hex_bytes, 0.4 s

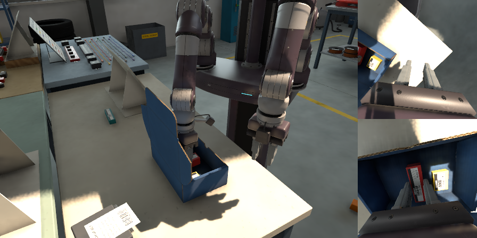R 2 549 654, 0 100 2, 45 1 -89, 33. L 223 465 549, 0 100 1, 81 1 -59, 32. Base. Camera 1404, -2 52 86, 100 3 0

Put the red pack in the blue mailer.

7F98069438097F7800898800800800800800800A7C800800800
